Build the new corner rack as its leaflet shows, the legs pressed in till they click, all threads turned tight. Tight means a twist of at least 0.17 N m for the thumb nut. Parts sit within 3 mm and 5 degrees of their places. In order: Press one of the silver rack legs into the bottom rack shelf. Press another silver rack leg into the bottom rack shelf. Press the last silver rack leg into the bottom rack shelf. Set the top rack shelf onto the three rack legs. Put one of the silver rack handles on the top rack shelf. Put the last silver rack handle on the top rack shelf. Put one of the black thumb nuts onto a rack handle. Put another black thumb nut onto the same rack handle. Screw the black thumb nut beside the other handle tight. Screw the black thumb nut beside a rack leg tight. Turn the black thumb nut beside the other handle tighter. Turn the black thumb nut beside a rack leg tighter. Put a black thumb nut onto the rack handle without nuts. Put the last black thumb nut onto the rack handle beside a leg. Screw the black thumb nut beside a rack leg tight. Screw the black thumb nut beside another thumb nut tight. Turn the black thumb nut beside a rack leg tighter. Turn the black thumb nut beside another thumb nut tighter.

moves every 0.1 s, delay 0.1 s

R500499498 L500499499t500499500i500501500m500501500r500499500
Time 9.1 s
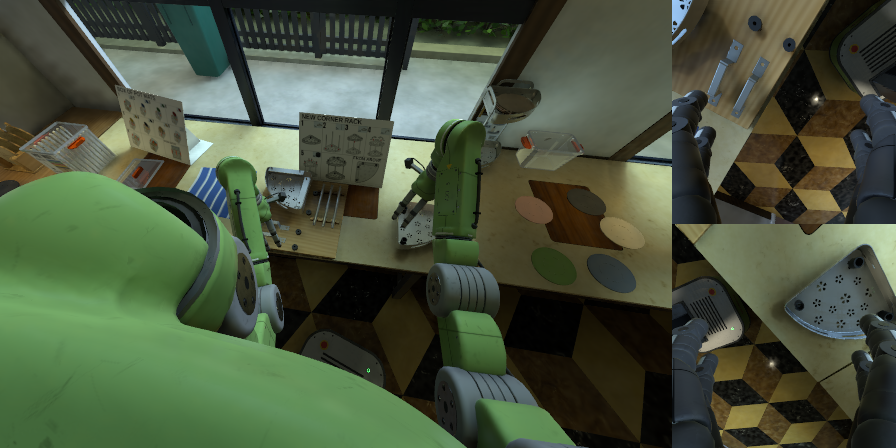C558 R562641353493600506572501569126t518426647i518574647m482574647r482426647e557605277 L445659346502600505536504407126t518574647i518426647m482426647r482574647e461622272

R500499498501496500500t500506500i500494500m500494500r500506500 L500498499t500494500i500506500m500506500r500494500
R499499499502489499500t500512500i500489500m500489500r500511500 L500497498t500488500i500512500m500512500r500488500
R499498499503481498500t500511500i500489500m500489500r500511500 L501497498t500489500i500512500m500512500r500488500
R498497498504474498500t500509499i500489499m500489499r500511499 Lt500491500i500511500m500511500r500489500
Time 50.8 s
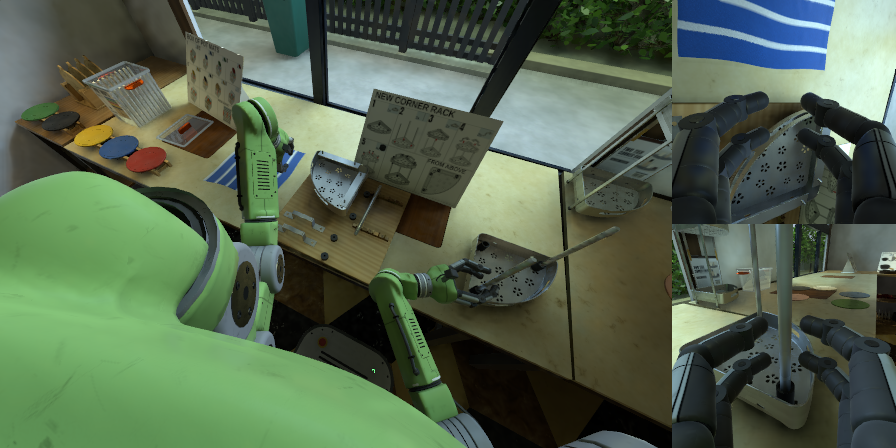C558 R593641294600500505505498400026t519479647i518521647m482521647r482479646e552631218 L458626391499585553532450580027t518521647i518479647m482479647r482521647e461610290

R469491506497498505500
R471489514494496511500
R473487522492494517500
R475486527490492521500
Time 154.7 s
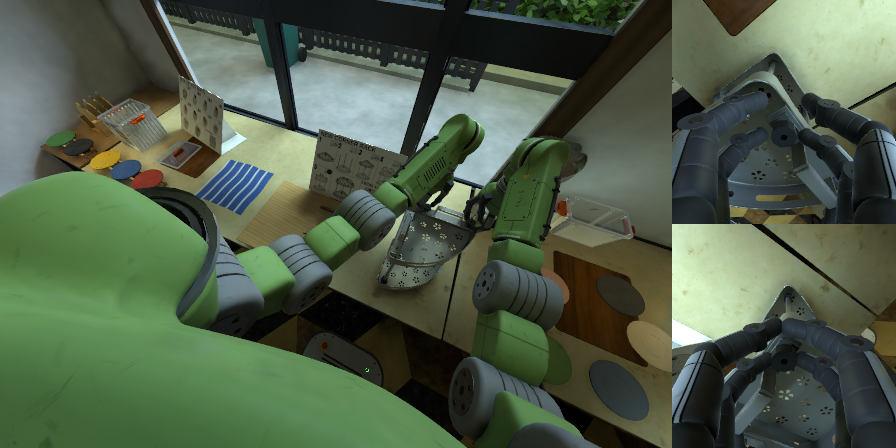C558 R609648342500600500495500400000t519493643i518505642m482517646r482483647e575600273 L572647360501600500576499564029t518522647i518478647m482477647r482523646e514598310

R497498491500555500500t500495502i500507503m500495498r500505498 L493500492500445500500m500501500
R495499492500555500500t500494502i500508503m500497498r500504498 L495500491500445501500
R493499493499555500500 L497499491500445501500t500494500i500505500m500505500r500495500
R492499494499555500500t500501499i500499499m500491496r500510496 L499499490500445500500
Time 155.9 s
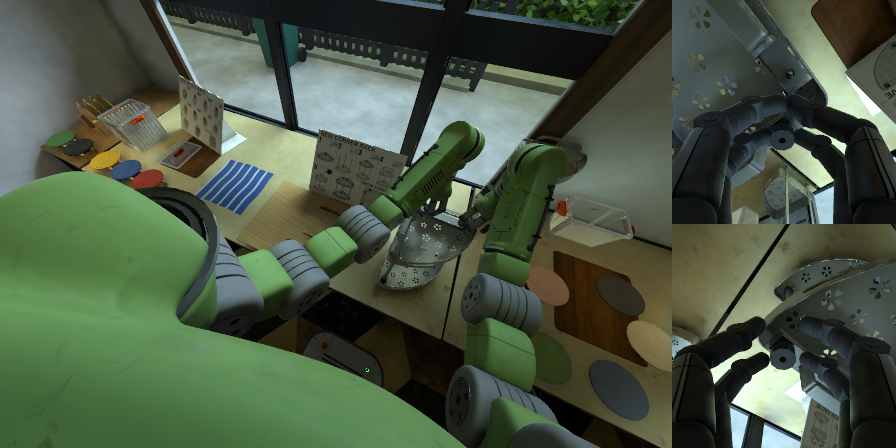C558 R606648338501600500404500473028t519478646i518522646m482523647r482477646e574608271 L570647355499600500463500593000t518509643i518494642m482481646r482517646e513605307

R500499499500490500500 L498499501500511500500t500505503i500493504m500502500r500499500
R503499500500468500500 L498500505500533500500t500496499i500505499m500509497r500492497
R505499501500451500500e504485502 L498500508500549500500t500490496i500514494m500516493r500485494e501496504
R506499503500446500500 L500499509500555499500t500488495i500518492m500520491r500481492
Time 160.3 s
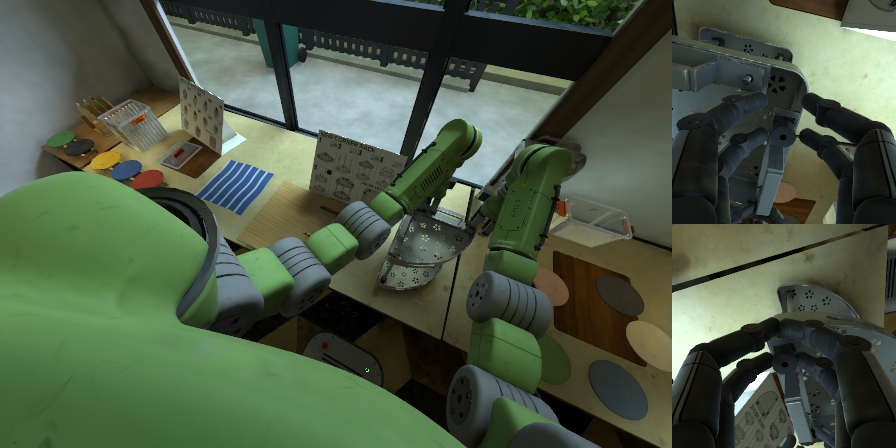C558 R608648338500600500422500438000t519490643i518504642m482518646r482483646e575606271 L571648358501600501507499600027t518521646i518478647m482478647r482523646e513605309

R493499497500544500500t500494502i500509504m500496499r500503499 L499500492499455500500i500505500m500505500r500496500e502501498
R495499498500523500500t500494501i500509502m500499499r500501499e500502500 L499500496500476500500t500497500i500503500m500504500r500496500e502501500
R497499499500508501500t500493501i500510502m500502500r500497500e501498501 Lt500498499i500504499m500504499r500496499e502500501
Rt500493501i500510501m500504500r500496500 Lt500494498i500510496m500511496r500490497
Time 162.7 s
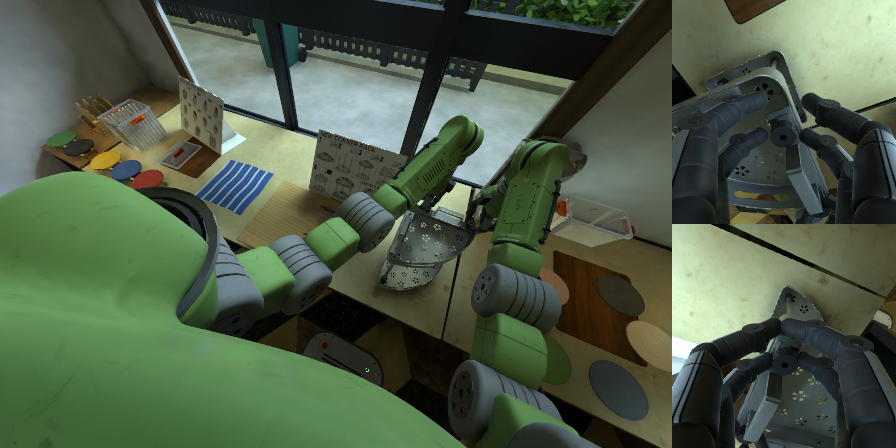C558 R609649340500600500474501403000t519492643i518504642m482518646r482483646e575602272 L572648360500600500563500578028t518522646i518478647m482477646r482523647e514600310

R494499492500555500500t500495502i500507503m500493498r500505498 L494500492500445501500r500499500
R493499493499555500500t500493502i500509503m500496499r500503499 L496500491500445501500t500495500i500505500m500505500r500495500
R492499494499555500500i500508503r500504499 L499499491500446500500
R493499496500545500500i500505502r500504499 L499499492500456500500i500505500r500495500
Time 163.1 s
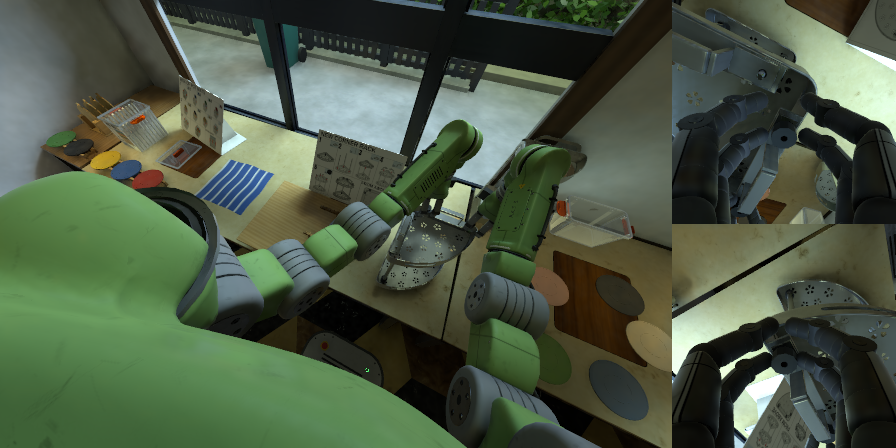C558 R607649338501600500411501454009t519486645i518512644m482519647r482481646e574607271 L571648356500600500485500599022t518519646i518481647m482480646r482520647e513605308

R495499498500524500500t500496501i500505501m500499499r500501499 L499499496499476500500t500495500i500505500m500505500r500495500
Rt500493502i500508502m500502500r500498500 Li500504500m500505500r500499500
Rt500493501i500509501m500504500r500496500 Lt500499500i500503499m500503499r500495499
R501499500500488501500 L497500500500512500500t500496498i500508496m500509496r500489496
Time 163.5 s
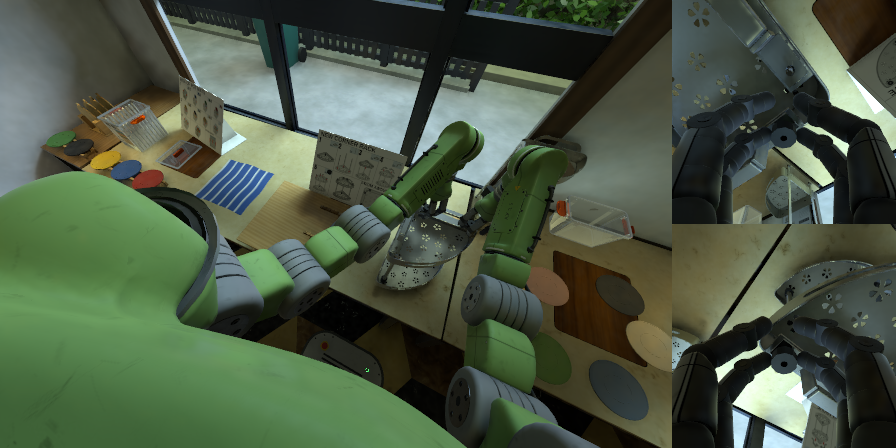C558 R606649337501600500403501474023t519480647i518519646m482520647r482480646e574608271 L571648356500600500465501593013t518514646i518485647m482482647r482519647e513606308

R504499501500467500500 L497500504500533500500t500492496i500514494m500516493r500482493
R505499503500451500500t500499500 L498499507500549500500t500489495i500516493m500520492r500479491
R504499505500446500500 L499499507501554500500t500493496
R504498506501445500500e503484504 L501499507501555500500t500498499i500504498m500516494r500483493e501496502
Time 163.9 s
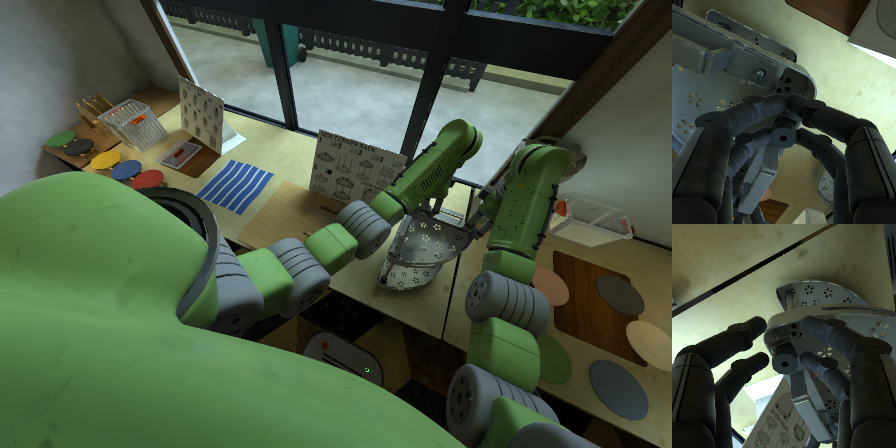C558 R609649339500600499438500422029t519478646i518523646m482523647r482477647e575604272 L571648358500600500527500596000t518508643i518496642m482482646r482517646e513602309

R502499506501445500500 L502499506500555500500t500505502i500494503m500506498r500494498
R500499507501445500500t500504500i500496500m500495500r500505500 L503498506500555500500t500506503i500492504m500504499r500496499
R499499507500446499500 L505498504500555499500t500505502i500492503
R498499505500456499500t500505500i500496500m500495500r500505500 L504499503500545499500t500503501m500504499r500496499
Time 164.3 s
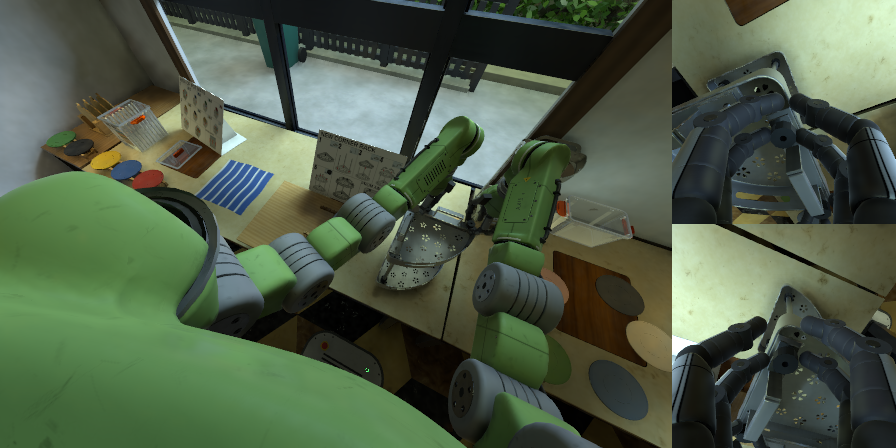C558 R610649342500600500515500401024t519481646i518520646m482520647r482480647e576598274 L573648361499600499589501546008t518513646i518490645m482481647r482518647e515598311

R498498503501476500500t500504500i500496500m500495500r500505500 L502499501501524499500t500504500i500494500m500501499r500499499
Rt500504500i500496500m500499500r500501500 Lt500507501i500491501m500498500r500503500e501488501
Ri500496500 L498499499t500508501i500490501m500497500r500504500
R498499497500512500500t500502499i500496499m500493498r500507498 L496499498500488500500m500497500r500504500
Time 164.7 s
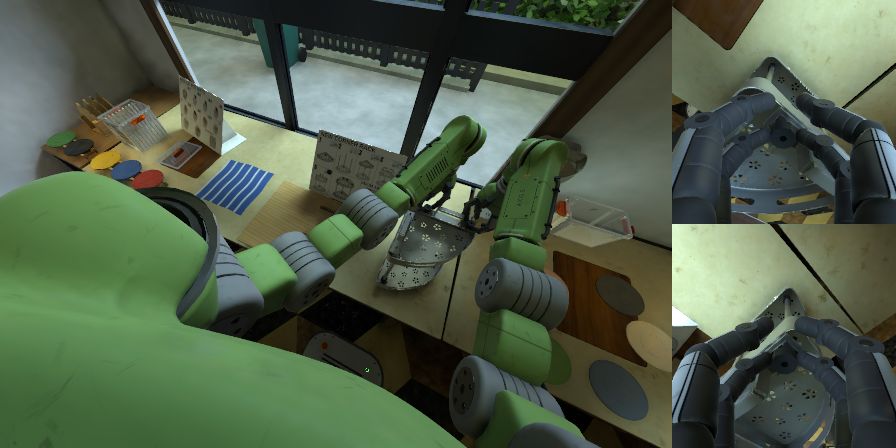C558 R610649343500600500536500407015t519485646i518516646m482519647r482481647e576597274 L574648361500600500597500526023t518520646i518481646m482479647r482520647e516596311

R499499494500533500500t500506497i500491496m500486495r500514495 L493499497500467500500i500496501
R500499492500549500500t500510495i500485493m500479491r500520492 L492499495500451500500r500501500
R498499491500554500500t500510495i500486493m500478490r500520491 L492499493500446500500
R496499491500555500500t500506498i500491496 L494499492500445500500
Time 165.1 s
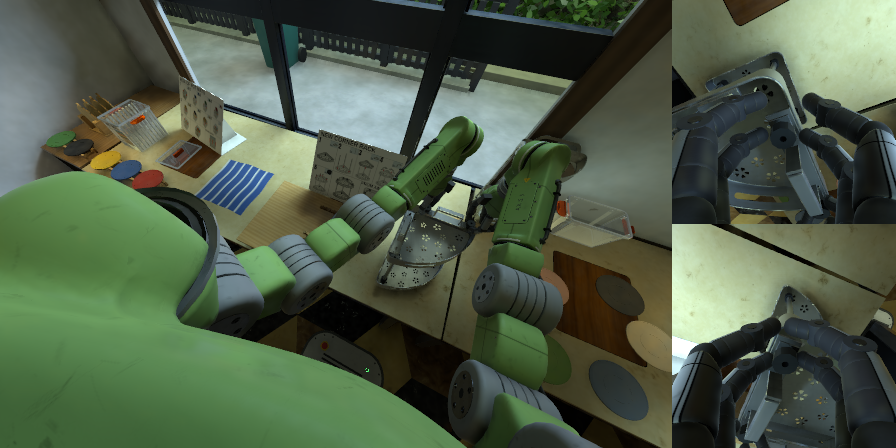C558 R609649340500600501474501404000t519493643i518505642m482518647r482483646e575601272 L572648360500600500563500578029t518523647i518477647m482477646r482523647e514601310

R494499491500555500500t500502500i500497499m500482493r500517493 L495500491499445500500
R493499493499555500500t500495503i500507503m500492498r500506498 L496499491499445500500t500495500i500505500m500505500r500495500
R492499495499555500500t500493502i500509503m500494498r500504498 L498499491500446500500e501504497
R493499496500544500500i500508503m500495499r500504499 L499499492500456500500t500495500i500505500r500495500e501501498
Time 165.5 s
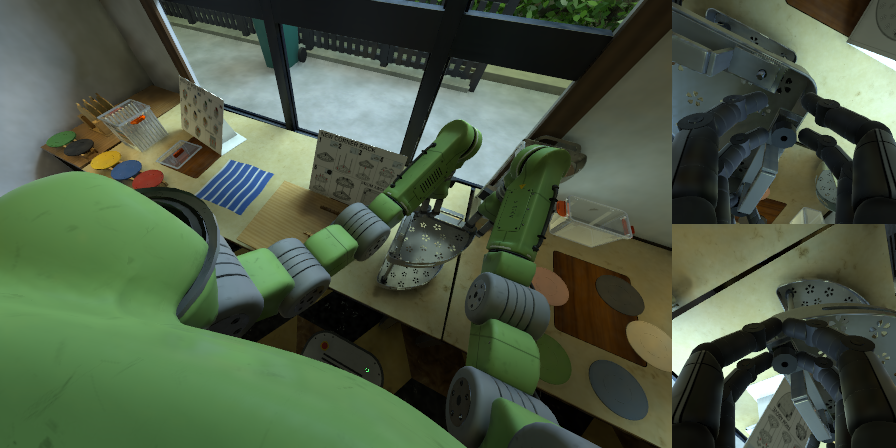C558 R607649338501600500411501454004t519489645i518509644m482518647r482482647e574607271 L571648356500600500485500599023t518519647i518480647m482480647r482520647e513605308

R495499497500524500500t500493501i500508502m500498499r500501499 L499499495500476500500t500499499i500502499m500501499r500498499
Rt500492501i500509502m500503499r500497500 L498500498499492500500t500496498i500507497m500507497r500492497
Rt500492502i500509502m500504500r500496500 Lt500492496i500513494m500514494r500485494
Rt500495501m500504500r500496500 Lt500488495i500517493m500518493r500481492
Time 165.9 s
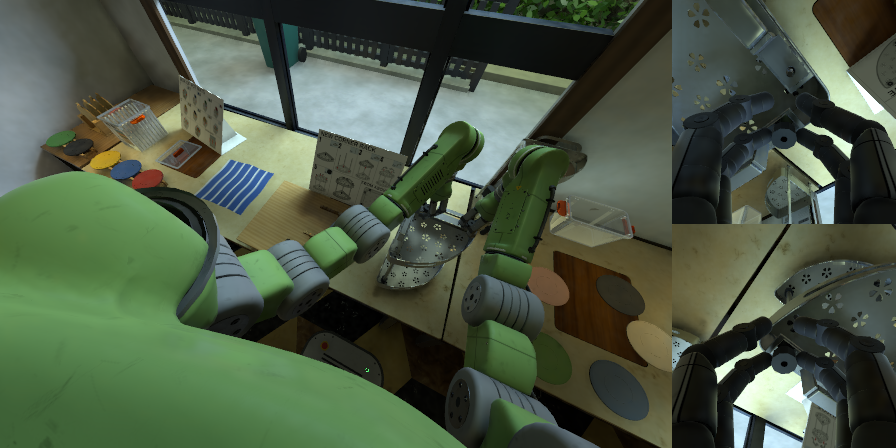C558 R606648337501600500403501474023t519480646i518519646m482520646r482480647e574608270 L571648355500600499464501593011t518514645i518487644m482482646r482518646e513605308

Lm500518493
R499499499500500500500i500501500r500499500 Lt500496499i500507498r500482493
Lt500500501i500501500m500514495r500485494
Lt500506503i500491504m500504499r500495499
R500499500500490500500 L499499501501511500500t500507503i500489504m500502500r500497500
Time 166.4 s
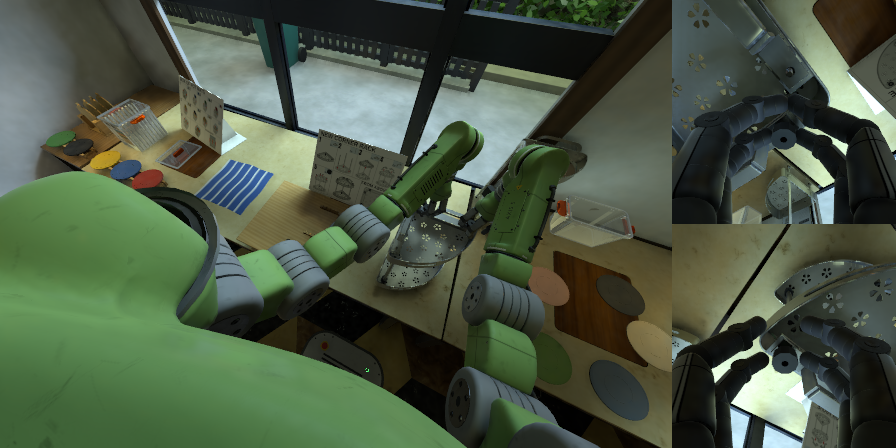C558 R607648337500600500403500474028t519478647i518522647m482523647r482477647e574607270 L571648355500600499464501593000t518509643i518496641m482483645r482517646e513605308

R503499501500468500500 L498499504501532500500t500505502i500493503m500505499r500495499
R505499503500451500500 L498499506500549500500t500497498i500504498m500512496r500487495
R505499505500445500500 L499499508500555500500t500491496i500513494m500518493r500481492
R504499506500445500500 L501499508500555500500
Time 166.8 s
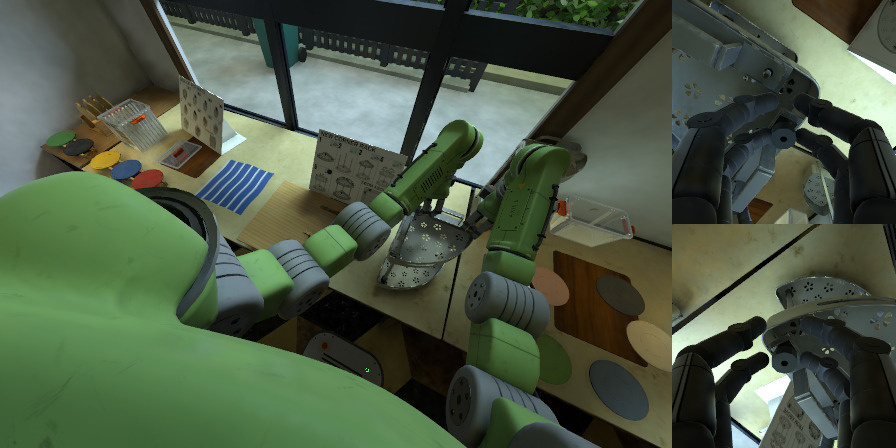C558 R608648339500600499429500429028t519478647i518522647m482523647r482477647e575603272 L571648358500600500516500599006t518513644i518490644m482483646r482518646e513601309

R502499506500445500500 L503499507500555500500
R500498507501445500500t500505500i500495500m500495500r500505500 L504498505501555500500t500499500i500501500m500515494r500486494
R498498507501445500500 L505498504501556499500t500506503i500491504m500505499r500496499
R498499506500455500500t500505500i500495500m500495500r500505500 L505498502500546499500t500507503i500490504m500503499r500497499
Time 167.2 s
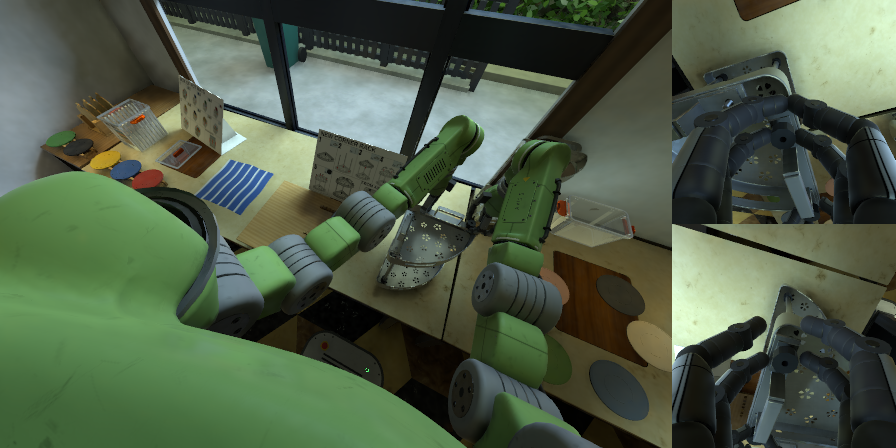C558 R610648342500600500505500400024t519480647i518520647m482521647r482479647e576598274 L573648361499600500584501555000t518509643i518495641m482483646r482517646e515595311

R498499503500477500500t500505500i500495500m500499500r500505500 L502499500500524499500t500509503i500488504m500500499r500500499
R498499500501493500500t500502500i500497499m500495499r500504499 Lt500509501i500489502m500497500r500503500
R499499498501500500500t500505498i500492497m500489496r500509497 Lt500507501i500491502m500496501r500504501
R500499497500512500500t500509496i500486494m500481493r500515494 L497498498500488500500m500496501r500504501
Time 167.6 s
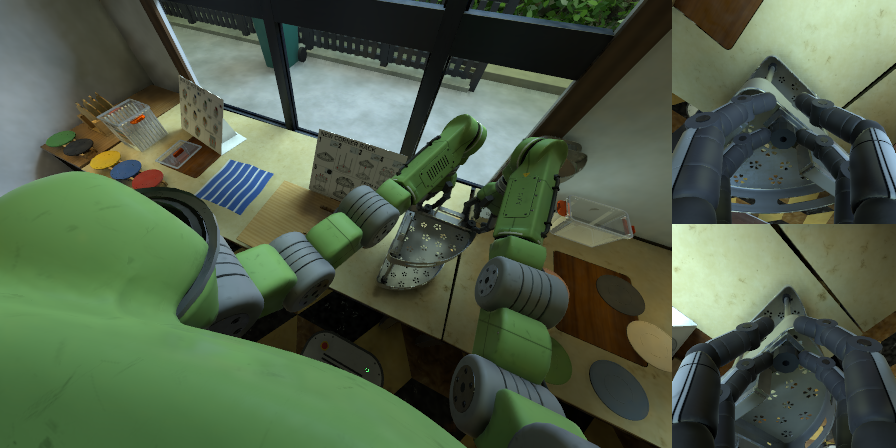C558 R609648343500600500536500407014t519485647i518515646m482520647r482483647e576597274 L574648361500600500597500526021t518519646i518482646m482480646r482519646e516594311

R500499494500533500500t500511495i500484493m500479491r500519492 L494499497500467500500
R500499492500549499500r500519491 L492500495500451500500t500501500i500498500m500499500r500501500
R498499491500554499500t500504498i500494497r500519492 L491500493500446500500
R496498491500555500500t500498501i500502501m500489496r500510496 L493499492500445500500
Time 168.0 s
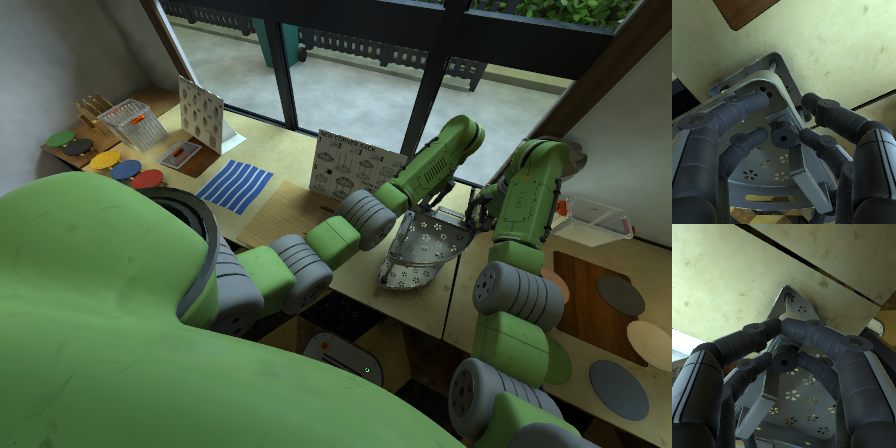C558 R609648341500600500484500401000t519492643i518505642m482518646r482483646e575601272 L572648360500600500570500571028t518522647i518478647m482477647r482523647e514599309

R495498491500555500500t500493502i500509503m500496499r500503499 L495499491500445500500
R494499493500555500500e498506497 L497500491500445501500t500495500i500505500m500505500r500495500
R492500494500555501500t500497501i500504502m500493498r500506498e498507499 L499500491500445501500e503503500
R493499496500545501500i500501500 L500499492500456500500t500495500m500505500r500495500
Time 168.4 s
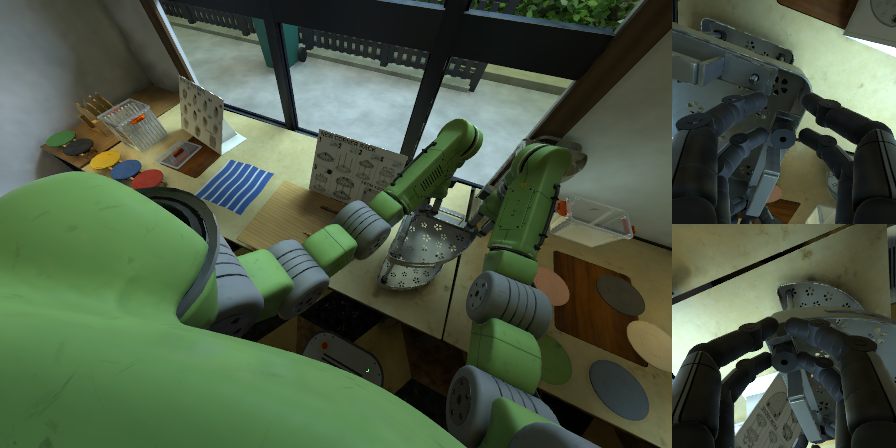C558 R608648338500600500416501445009t519486645i518512644m482518647r482482647e574605270 L571648357500600500495500600025t518520646i518479647m482479647r482521647e513603308

R496499497499524500500t500497501i500503501m500497499r500503499 L499499495500476500500t500495500i500505500m500501500r500495500
R498499498499507500500t500493501i500509502m500503500r500498500 Lt500499500i500502500m500503499r500497499
Rt500491501i500511502m500505500r500496500 L498499500500500500500t500496499i500507498m500509497r500491497
R500499500500488500500m500505500r500495500 L498499501500512500500t500492497i500513495m500517494r500485494
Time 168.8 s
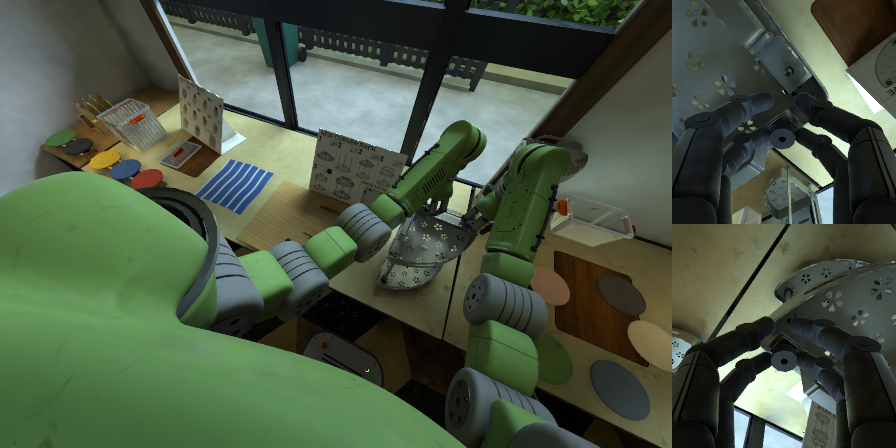C558 R606648337500600500403500475018t519482646i518516646m482519647r482481647e574606270 L571647355499600500465499594016t518516646i518484646m482480647r482518647e513603307

R503499501500467500500m500503500 L497499504500533500500t500489495i500517492m500522491r500480491
R505499503500451500500r500498500 L498499506500549500500
R505499505500446500500 L499499507500554500500i500507497
R504498506501445500500r500501500 L501499507500555499500t500502501i500497502m500512496r500489496
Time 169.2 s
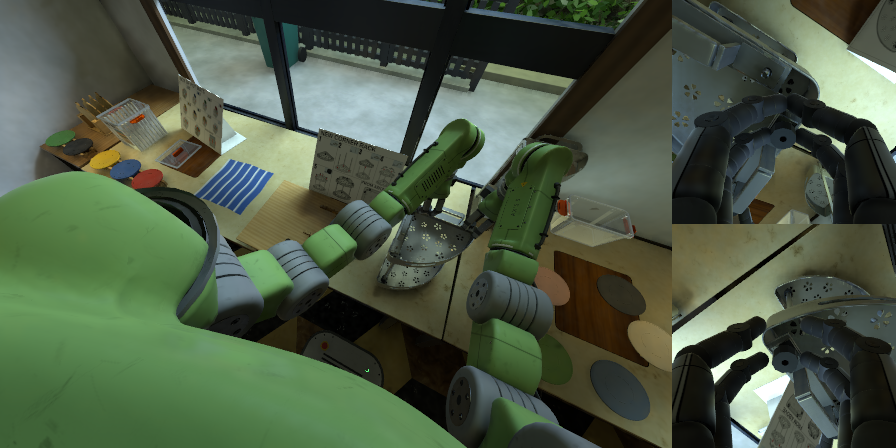C558 R608648339500600499430499429029t519478646i518523647m482523647r482477647e575602272 L571647358499600500517500599000t518508643i518496641m482482646r482517646e513600309

R502499506501445500500 L502498507500555499500t500507503i500490504m500505499r500496499
R500499507501445499500t500504500i500495500m500495500r500505500 L503498505500555500500
R498499507500445499500r500505500 L505499504501555500500t500501500i500499500m500511496r500489496
R498499505500456500500t500504500i500495500m500495500r500505500 L505499503501545499500r500489496
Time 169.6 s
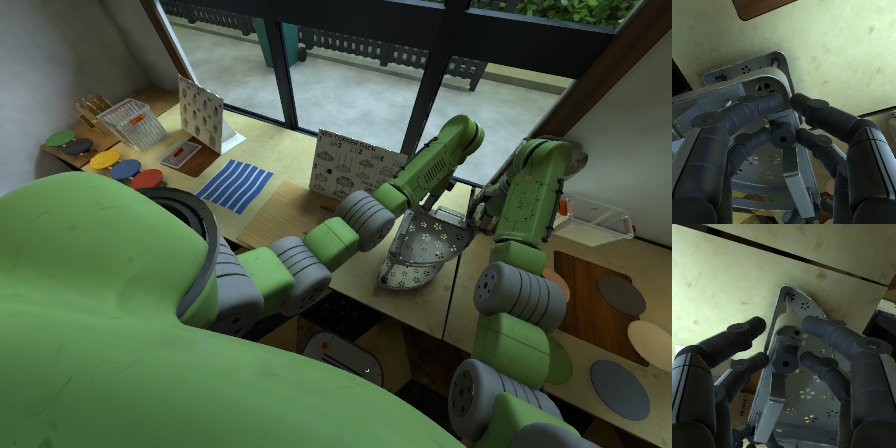C558 R610648342500600500505500400026t519479646i518521647m482521647r482479647e576597274 L573647361499600500584500555010t518514646i518488645m482481647r482518647e515594310

R498498503501476500500t500504500i500495500m500501500r500505500 L502498501500524499500t500501500i500499500m500506498r500495498
Rt500504500i500496500m500501500r500502500 Lt500508501i500490502m500499499r500502499
R498499499500500500500t499500500i500498499m500497499r500503499 Lt500510502i500487503m500496500r500505500
R499499497500512500500t500503499i500494498m500489497r500508497 L496499498500488500500m500496500
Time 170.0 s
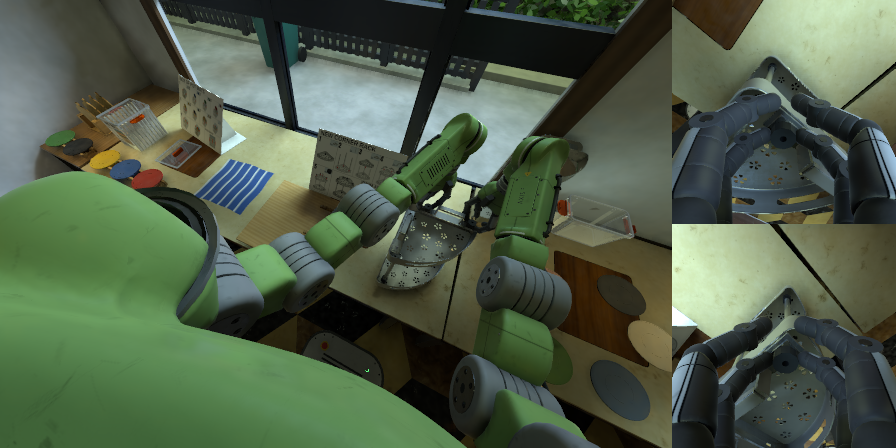C558 R609647343500600500536500407015t519484646i518515647m482521647r482482647e576595274 L574647361500600500597500526015t518517646i518485645m482480647r482519646e515593311

R500499493500533500500t500507497i500487495m500482494r500515494 L494499496500467500500t500504501m500497500
R499499491500549500500t500512495i500483492m500478491r500520491 L492500495500451500500m500499500
R497499491500555500500t500509496i500487494 L492499493500446500500
R496499491500555500500i500493497 L493499492500445500500
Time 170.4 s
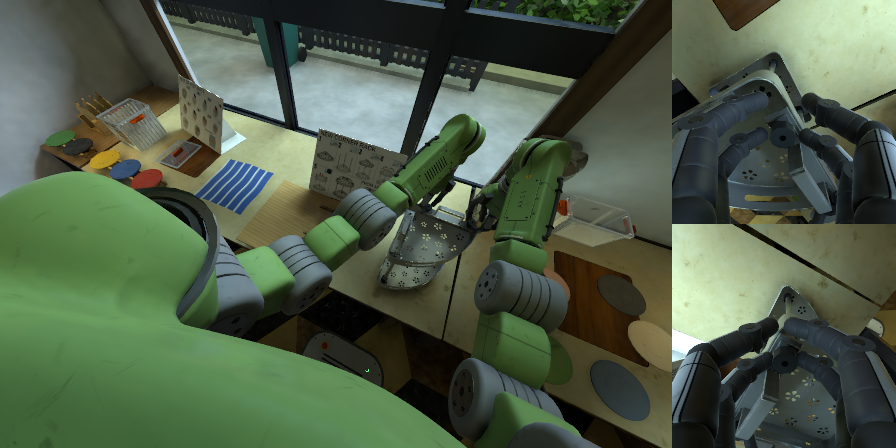C558 R609647341500600500483500401000t518491643i518504642m482518646r482483646e575600272 L572647360500600500570500571028t518522647i518478646m482477647r482522646e513598309

R495499491500555500500t500498501i500503502m500488496r500511496 L495499491500445500500
R493499493499555500500t500493503i500509504m500495499r500504499 L496500491500446500500t500495500i500505500m500505500r500496500
R492499495499555500500 L498500491500446501500
R492499496500544500500i500507502m500496498 L499500492499455501500t500495500i500505500m500505500r500496500
